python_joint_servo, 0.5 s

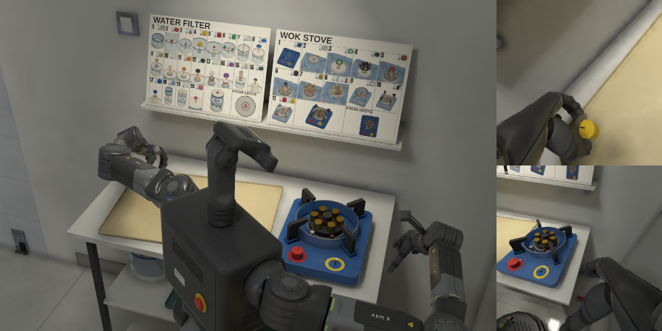R joints 81 52 -76 97 -76 60 -163, 477 -136 201, -35 36 -87, 83 55 -11, 96, tips 15 -12 123, 21 106 124, 4 106 125, -13 107 122, -28 104 102. L joints 119 105 -134 50 122 -42 -43, 223 820 51, 0 0 -100, -91 -42 0, 48, tips 14 -15 124, 24 -78 125, 6 -78 125, -10 -40 66, -21 -39 59. Torso joints 299. Base. Camera -543 -887 1309, 48 68 -56, 82 -57 0
right.servo_j([1.418, 0.907, -1.326, 1.687, -1.324, 1.051, -2.845])
right.gripper.move(0.096)
right.move_thumb(0.015, -0.012, 0.123)
right.move_index(0.021, 0.106, 0.124)
right.move_middle(0.004, 0.106, 0.125)
right.move_ring(-0.013, 0.107, 0.122)
right.move_little(-0.028, 0.104, 0.102)
left.servo_j([2.084, 1.828, -2.333, 0.867, 2.123, -0.730, -0.754])
left.gripper.move(0.048)
left.move_thumb(0.014, -0.015, 0.124)
left.move_index(0.024, -0.078, 0.125)
left.move_middle(0.006, -0.078, 0.125)
left.move_ring(-0.010, -0.040, 0.066)
left.move_little(-0.021, -0.039, 0.059)
torso.move(0.299)
base.move(0.000, 0.000, 0.000)

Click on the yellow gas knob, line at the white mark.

left.servo_j([2.197, 1.815, -2.508, 0.825, 2.207, -0.691, -0.817])
left.move_thumb(0.015, -0.015, 0.124)
left.move_index(0.023, -0.079, 0.125)
left.move_middle(0.006, -0.078, 0.126)
